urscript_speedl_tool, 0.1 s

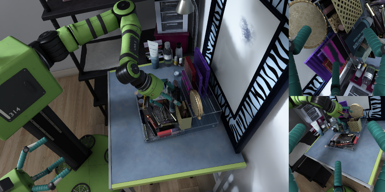R -296 488 206, 73 7 68, 68 -14 -72, 102. L 13 655 488, 59 81 7, -79 59 -16, 90. Camera 1619, -11 78 61, 99 14 0

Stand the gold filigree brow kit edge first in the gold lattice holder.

speedl(in_tool([0.000, 0.000, 0.000, 0.00, 0.00, 0.00]), a=5) # right
rq_move(0) # right
speedl(in_tool([0.007, 0.038, -0.185, 0.00, 0.00, 0.00]), a=5) # left
rq_move(29) # left
